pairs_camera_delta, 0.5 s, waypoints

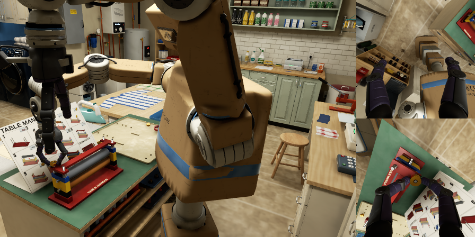R -480 167 980, -4 92 38, -100 -2 -6, 22, tips 0 -20 146, 0 19 146. L -224 15 481, -4 92 38, -20 -38 90, 126, tips 0 75 146, 0 -74 147. Base. Camera 725, 4 -93 -38

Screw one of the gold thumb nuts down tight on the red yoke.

R: position x=+0 y=+0 z=+0 rotation rx=+2.1 ry=-47.1 rz=-19.3 grip=+10 thumb thumb_x=+0 thumb_y=-5 thumb_z=+0 index index_x=+0 index_y=+6 index_z=+0 | L: position x=+0 y=+0 z=+0 rotation rx=+0.0 ry=+0.0 rz=+0.1 | base forward=+1 left=+1 turn_left=+0.0
